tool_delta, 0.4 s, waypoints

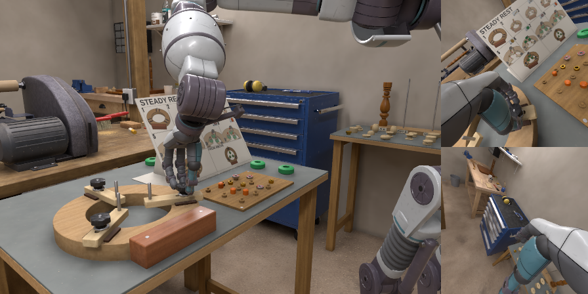R 532 -201 1515, 0 100 0, -5 0 100, 119, tips 21 -14 152, 30 130 154, 6 130 155. L -92 291 802, -1 100 0, 59 0 -81, 32, tips 21 -30 154, 34 -82 155, 8 -82 154. Base. Camera 373, 0 24 97, 100 0 0

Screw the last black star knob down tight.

R499500500t500500500m500500500 L500501500500500507505t500503500i500497500m500496500 B500500500
